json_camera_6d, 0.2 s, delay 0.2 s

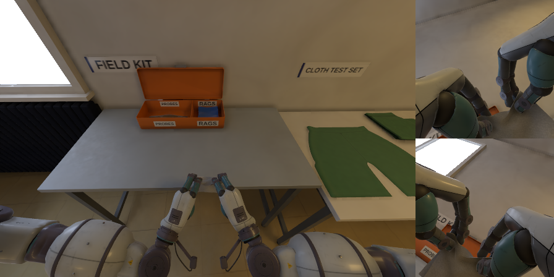R 37 169 561, -31 -31 90, -19 -90 -38, 0, tips 23 50 152, 30 70 154, 6 69 154. L -41 170 562, 29 -36 89, -17 89 42, 0, tips 22 -52 150, 29 -71 153, 6 -70 153. Base. Head 0 45. Camera 1448, 0 -71 -71
{"right": {"position": [0.037, 0.169, 0.561], "rotation": [-0.932, 0.290, -0.220, -0.191, -0.904, -0.383], "gripper": 0.000, "thumb": [0.023, 0.050, 0.152], "index": [0.030, 0.070, 0.154], "middle": [0.006, 0.069, 0.154]}, "left": {"position": [-0.041, 0.170, 0.562], "rotation": [0.943, 0.268, -0.198, -0.166, 0.893, 0.419], "gripper": 0.000, "thumb": [0.022, -0.052, 0.150], "index": [0.029, -0.071, 0.153], "middle": [0.006, -0.070, 0.153]}, "base": [0.000, 0.000, 0.000], "head": [0.001, 0.786]}

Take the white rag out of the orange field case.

{"right": {"position": [0.037, 0.172, 0.569], "rotation": [-0.932, 0.288, -0.222, -0.191, -0.907, -0.375], "gripper": 0.000, "thumb": [0.024, 0.068, 0.145], "index": [0.029, 0.055, 0.148], "middle": [0.006, 0.062, 0.151]}, "left": {"position": [-0.041, 0.173, 0.570], "rotation": [0.943, 0.266, -0.200, -0.166, 0.896, 0.411], "gripper": 0.000, "thumb": [0.023, -0.066, 0.145], "index": [0.029, -0.060, 0.149], "middle": [0.006, -0.067, 0.151]}, "base": [0.000, 0.000, 0.000], "head": [0.001, 0.786]}
